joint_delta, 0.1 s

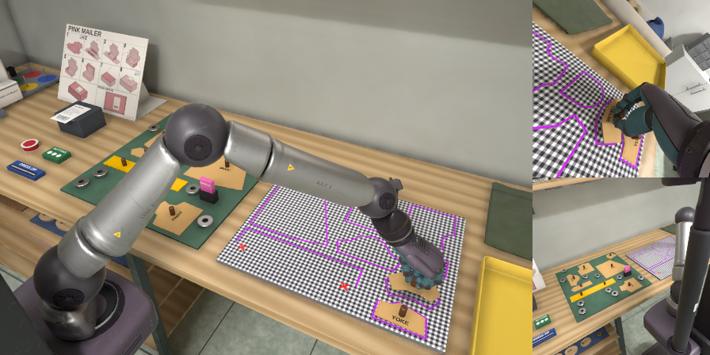R joints 46 47 -11 71 -22 33 50, 433 -558 51, 1 0 -100, 7 -100 0, 5, tips 15 35 124, 24 54 125, 6 56 125, -10 43 56, -22 42 51. Torso joints 563. Base. Camera -182 -523 746, 70 36 -61, 45 -89 -1

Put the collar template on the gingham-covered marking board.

R490510489497499502521495t501511497i499495499m500493497r500500500l501500501 B500500500
